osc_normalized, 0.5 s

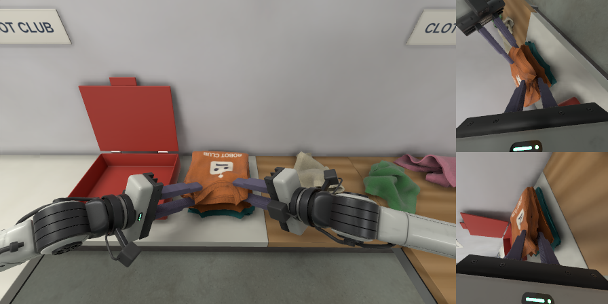R 483 -35 847, 61 62 -50, -35 -35 -87, 32. L 468 87 847, 61 -62 -49, -35 35 -87, 33. Base. Head 0 40. Camera 154 0 1250, 76 0 -64, 0 -100 0

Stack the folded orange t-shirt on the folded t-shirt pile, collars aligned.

[-0.103, -0.057, 0.005, 0.000, 0.000, 0.000, 0.48, -0.105, 0.057, 0.003, 0.000, 0.000, 0.000, 0.47, 0.000, 0.000, 0.000, 0.000, 0.000]
